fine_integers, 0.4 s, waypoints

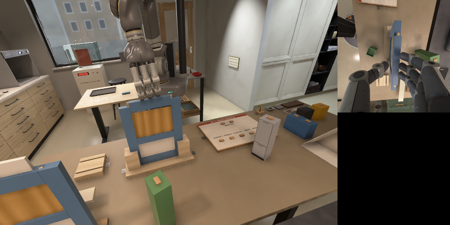R 529 76 359, 7 11 -99, 91 40 11, 26, tips 0 -25 176, 30 23 178, 0 24 178, -30 23 178. Base. Camera 1051 260 554, -86 -19 -47, -16 98 -9
52859,7608,35935,17031,26304,2128,2554,0,-2534,17581,3034,2307,17768,0,2350,17832,-3034,2336,17813,0,0,0

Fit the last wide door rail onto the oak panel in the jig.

51348,6939,35468,16183,24854,3685,2632,0,-2568,17576,3034,2281,17761,0,2370,17827,-3034,2337,17808,7,0,-1
